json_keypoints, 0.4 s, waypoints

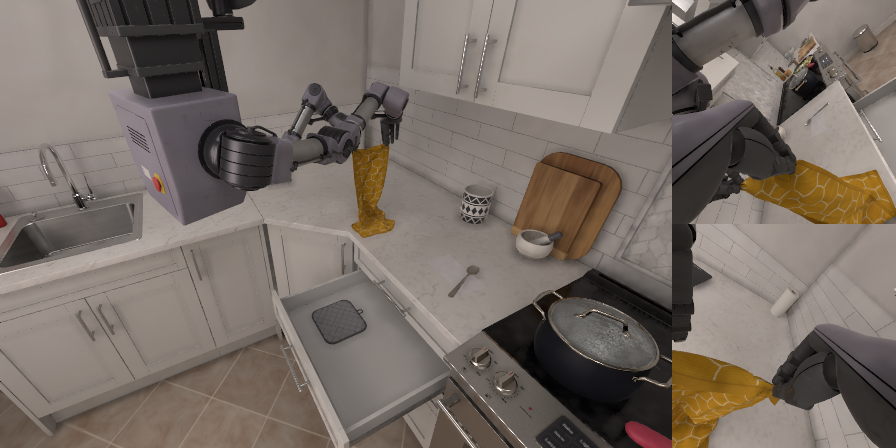R 757 -12 645, 13 5 -99, 66 74 12, 0, tips 14 39 125, 21 50 126, 5 52 125, -11 47 122, -28 48 109. L 608 35 644, 23 -24 -94, 2 97 -24, 0, tips 14 -39 126, 20 -47 124, 5 -50 127, -11 -47 122, -28 -48 109. Base. Camera -247 -776 1052, 58 62 -53, 72 -70 -3
{"right": {"points": [741.4, -17.7, 764.0, 750.1, -19.3, 643.9, 763.3, -4.5, 646.3], "thumb": [14.5, 39.0, 124.6], "index": [20.7, 50.4, 125.6], "middle": [5.0, 51.7, 125.1], "ring": [-10.7, 46.9, 121.7], "little": [-28.3, 48.3, 109.3]}, "left": {"points": [580.4, 63.9, 757.2, 608.6, 45.1, 641.7, 608.2, 25.7, 646.5], "thumb": [13.7, -39.2, 125.9], "index": [20.4, -46.6, 124.3], "middle": [5.0, -50.2, 127.2], "ring": [-10.7, -46.7, 122.0], "little": [-28.3, -48.1, 109.5]}, "base": [0.0, 0.0, 0.000]}

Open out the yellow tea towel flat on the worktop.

{"right": {"points": [741.3, -17.8, 716.5, 749.7, -19.5, 596.4, 763.3, -4.4, 598.9], "thumb": [17.9, 60.2, 116.2], "index": [19.6, 37.9, 120.2], "middle": [5.0, 46.3, 122.5], "ring": [-10.3, 46.9, 121.7], "little": [-28.9, 48.7, 109.2]}, "left": {"points": [580.2, 63.9, 709.8, 608.3, 45.1, 594.2, 608.0, 25.7, 599.0], "thumb": [15.7, -55.0, 120.8], "index": [20.3, -42.4, 122.2], "middle": [5.0, -43.5, 124.1], "ring": [-10.8, -46.6, 122.0], "little": [-28.5, -48.8, 109.5]}, "base": [0.0, -0.1, 0.000]}
